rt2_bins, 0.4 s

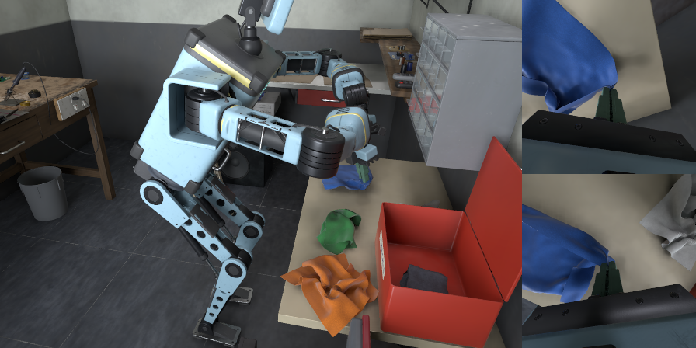R 516 -44 71, 28 11 -95, 68 -72 12, 2. L 521 141 75, 29 -10 -95, 69 71 13, 2. Base. Camera 430 -1146 672, -19 85 -49, 97 22 0

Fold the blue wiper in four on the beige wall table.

0 162 129 104 127 115 127 255 162 128 104 128 114 129 253 128 128 128
